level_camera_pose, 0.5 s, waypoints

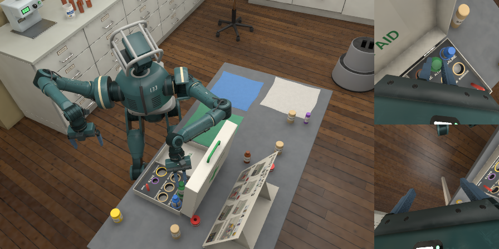R -545 1115 917, 0 100 0, 100 0 8, 110. L -119 1228 755, 7 86 -50, -99 0 -14, 24. Base. Camera 1343, -6 74 67, 100 8 0
R364779479500600500600500508110 L470807439507586450401500486024 B500500500

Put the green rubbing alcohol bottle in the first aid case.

L470810439507586450401500486020
